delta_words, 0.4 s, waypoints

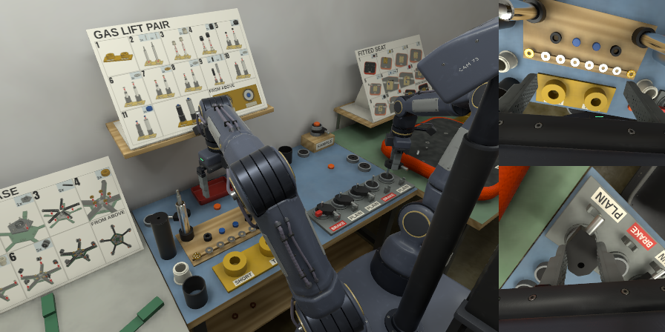R 493 660 951, 0 100 0, -21 0 -98, 35. L -95 544 712, 0 100 0, 77 0 64, 110. Base. Camera 1507, -2 56 83, 100 4 0

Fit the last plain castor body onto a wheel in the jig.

R down 12 close 9 L right 0 tipaway 0 B500500500
